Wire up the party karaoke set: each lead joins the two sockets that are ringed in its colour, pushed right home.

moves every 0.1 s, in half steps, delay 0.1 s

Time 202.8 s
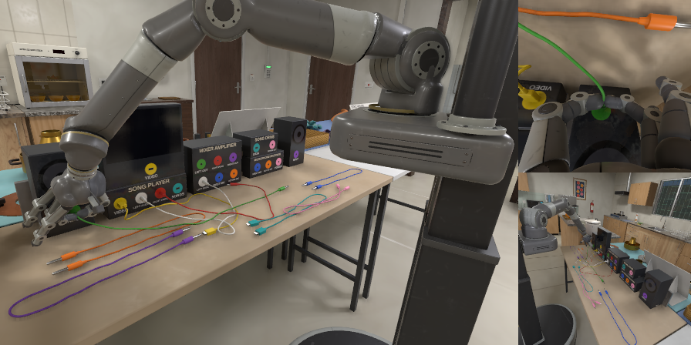C519 R380599423460587530435496424000t500486656i530595676m500508658r470596676e482475396

R488494527
R486492529
R486492531
hold
hold
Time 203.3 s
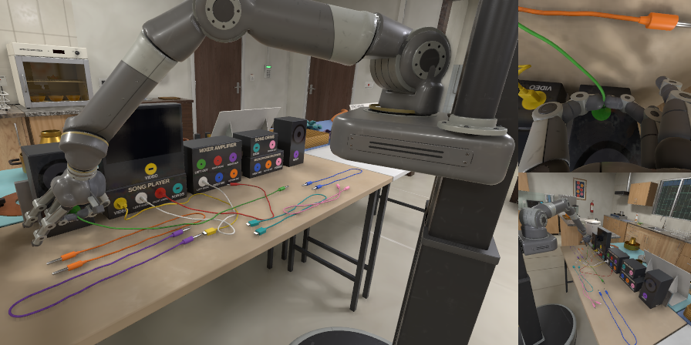C519 R379599423460587530435497424000t500487656i530595676m500508658r470596676e482475396

R489494523t500518489i500502499m500472480r500502499
R493494514t500508495i500513493m500486491r500513493
R496496508t500497501i500525484m500503500r500521487
R502496500t500493502i500521487m500510502r500524484
R510488501t500492502i500514490m500510503r500517487
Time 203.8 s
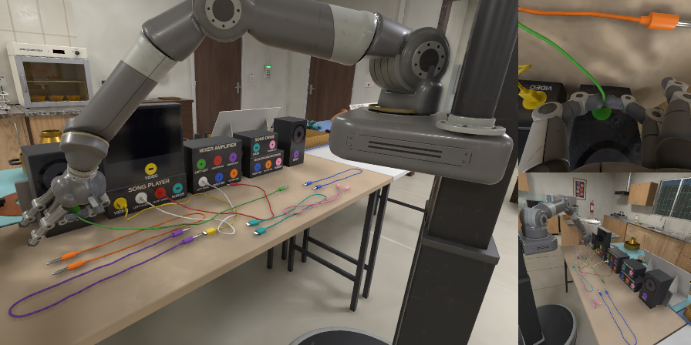C519 R380599423460586530435497424000t500486656i530603672m500509658r470603672e482475395

R524480501t500493502i500508494m500509502
R549466509498500498500t500497501i500506495m500503501
R573458524498500496500
R586460539496502494500t500501500m500498500
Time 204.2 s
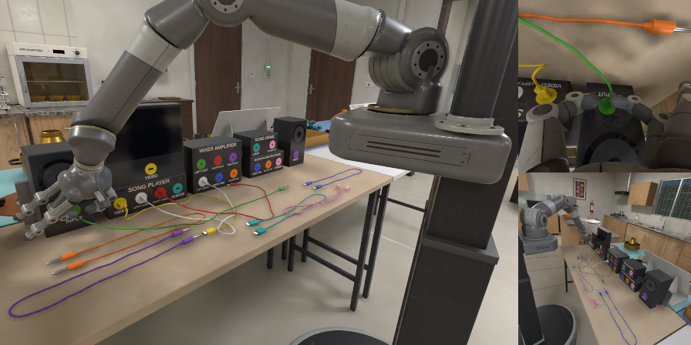C519 R385594425460587530435496424018t500479658i530623658m500520660r470624657e484466394

R589466549496502494500
R589472555496502494500
R590478559496504494500
R590482561496504494500
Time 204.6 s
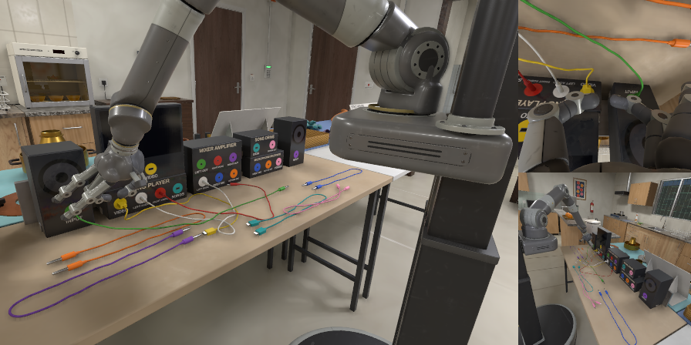C519 R402587433462588528435496424016t500479658i530625657m500519660r470624657e491449399

R590484563496502494500
R588486563496502492500
R586488563496502492500
R584492565496502494500
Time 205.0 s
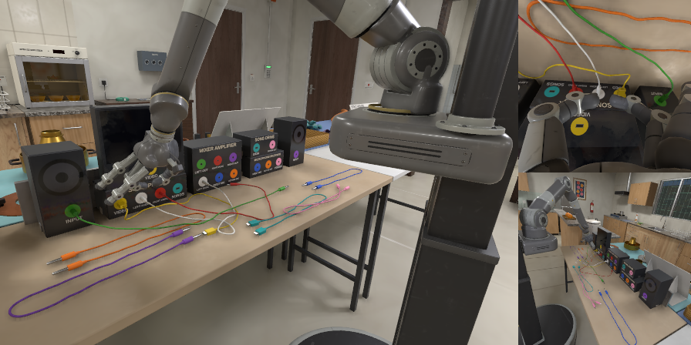C519 R424583448466591525433496426016t500479658i530625657m500518660r470624657e497437409

R586494565496504494500
R584494567496504494500
R582496567494502496500
R584500567494502494500
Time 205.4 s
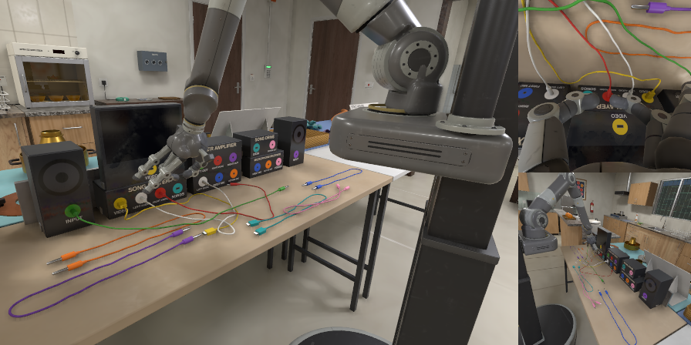C519 R443581462470593523432496427016t500479658i530625657m500518660r470624657e504430422

R584500569496502494500
R582502569496502496500
R580506570494502496500
R578508572494502494500
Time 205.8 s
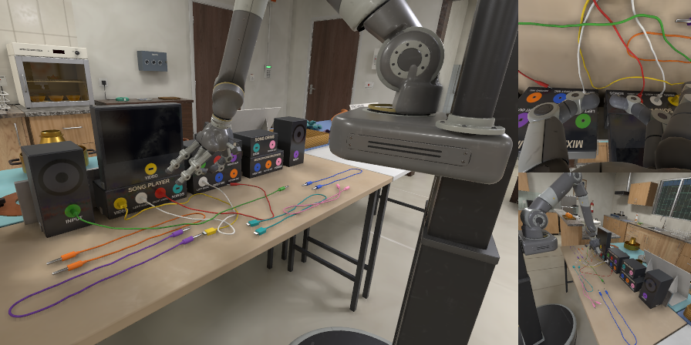C519 R462581477473594520431495428016t500479658i530625657m500518660r470624657e513426440

R580510571496502494500
R578512570496502496500
R576514570496502496500
R576520574496502496500
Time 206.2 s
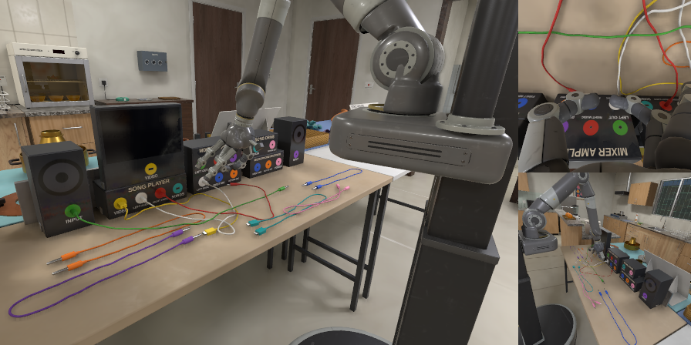C519 R480583493477596517430495429016t500479658i530625657m500518660r470624657e526426459

R574526574494504496500
R570532572494504496500
R566538570496502496500
R549542555498502496500
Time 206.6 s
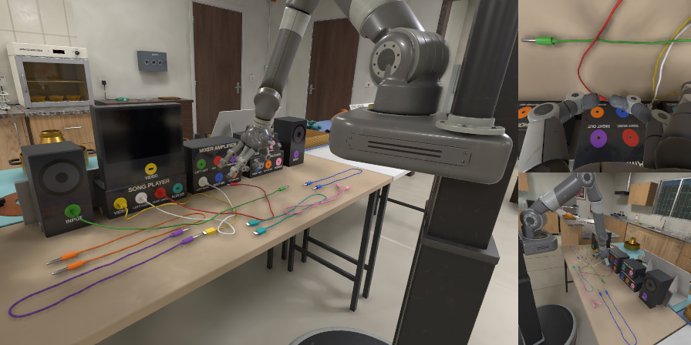C519 R496589509480597513428495431016t500479658i530625657m500518660r470624657e543431478

R530540538498502498500
R513530519
R506518508
hold
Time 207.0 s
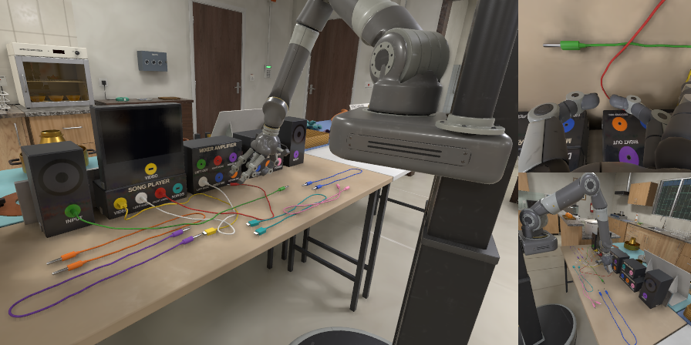C519 R504597518482598511427494431015t500479658i530625657m500518660r470624657e550440487

hold
R500500500
hold
hold
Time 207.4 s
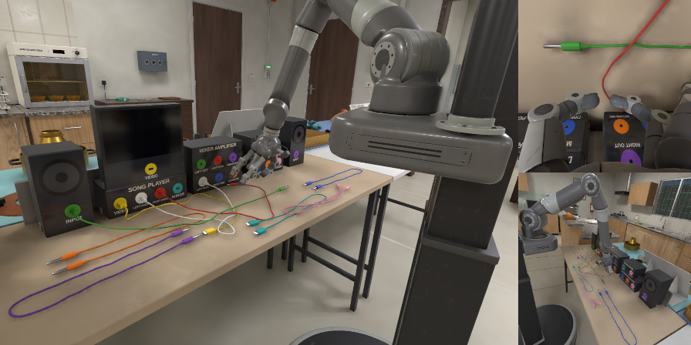C519 R504598519482598512427495431015t500479658i530625657m500518660r470624657e549440487

hold
hold
R500506498500506500500
R500514498500514500500
R500528498500522498500
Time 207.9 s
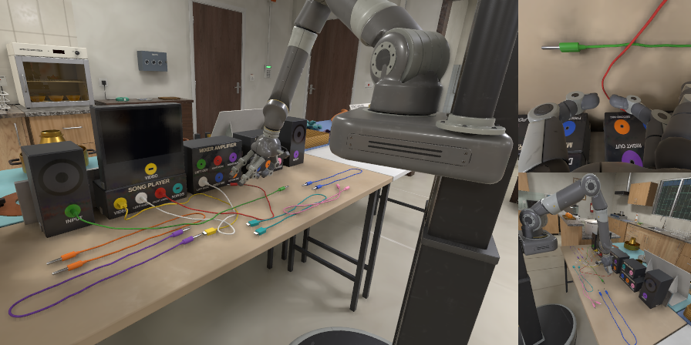C519 R504599519482598512425495434015t500479658i530625657m500518660r470624657e548441487

R500540498500526498500
R502544498500516500500
R502540498
R502528500
